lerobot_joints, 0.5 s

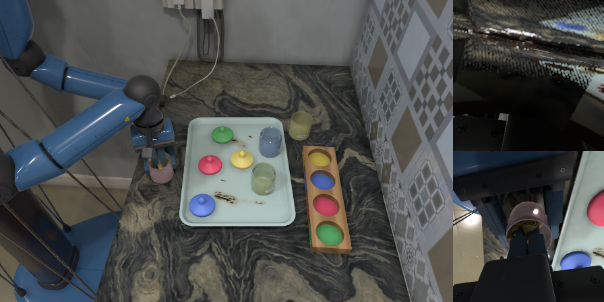R joints -42 5 98 0 -103 -68, 368 42 59, 1 0 -100, 94 34 1, 7. L joints 8 -17 86 81 -74 72, 367 42 42, 33 -91 -24, 94 34 0, 58. Torso joints 799. Base. Camera 588 -517 752, -6 66 -75, 100 8 -1
{"right_j1.pos": -42.1, "right_j2.pos": 4.9, "right_j3.pos": 98.4, "right_j4.pos": -0.4, "right_j5.pos": -103.2, "right_j6.pos": -67.8, "right_grip.pos": 7, "left_j1.pos": 7.8, "left_j2.pos": -16.6, "left_j3.pos": 85.6, "left_j4.pos": 80.8, "left_j5.pos": -73.8, "left_j6.pos": 71.8, "left_grip.pos": 61, "t1.pos": 798.9, "forward.pos": 0.0, "left.pos": 0.0, "turn_left.pos": 0.0}

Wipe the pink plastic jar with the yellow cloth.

{"right_j1.pos": -41.8, "right_j2.pos": 4.5, "right_j3.pos": 94.8, "right_j4.pos": -0.3, "right_j5.pos": -99.0, "right_j6.pos": -68.1, "right_grip.pos": 8, "left_j1.pos": 7.6, "left_j2.pos": -16.5, "left_j3.pos": 85.5, "left_j4.pos": 80.9, "left_j5.pos": -73.6, "left_j6.pos": 71.9, "left_grip.pos": 51, "t1.pos": 798.8, "forward.pos": -0.2, "left.pos": -0.2, "turn_left.pos": 0.0}
